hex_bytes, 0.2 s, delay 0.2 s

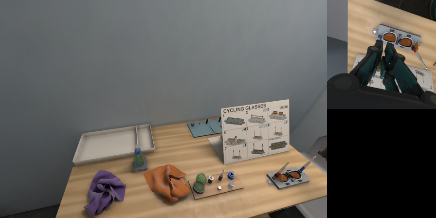R 678 488 345, -3 99 15, -98 0 -19, 7. Base. Camera 678, 0 59 81, 100 0 0

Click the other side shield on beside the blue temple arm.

800800800800800800FFF800800800
